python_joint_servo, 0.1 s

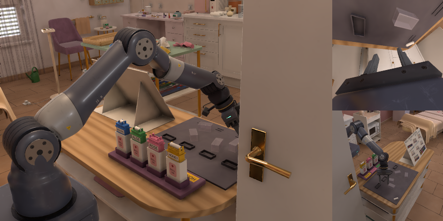R joints 11 64 52 -33 47 -112, 711 -222 101, 26 -46 -85, 87 49 0, 54. Torso joints 543. Base. Camera -258 -742 647, 68 63 -38, 66 -75 -5
arm.servo_j([0.199, 1.117, 0.900, -0.573, 0.826, -1.957])
arm.gripper.move(0.054)
torso.move(0.543)
base.move(0.000, 0.000, 0.000)

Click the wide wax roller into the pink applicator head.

arm.servo_j([0.199, 1.238, 0.743, -0.643, 0.762, -2.002])
